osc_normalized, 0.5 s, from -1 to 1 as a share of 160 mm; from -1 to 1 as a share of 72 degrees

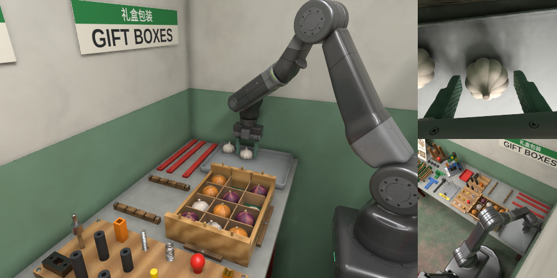R 505 -282 31, 0 0 -100, -100 4 0, 62. Base. Camera 291 637 499, 35 -85 -40, -92 -38 0

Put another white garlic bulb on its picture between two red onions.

[0.000, 0.000, 0.000, 0.000, 0.000, 0.000, 0.05, 0.000, 0.000, 0.000]
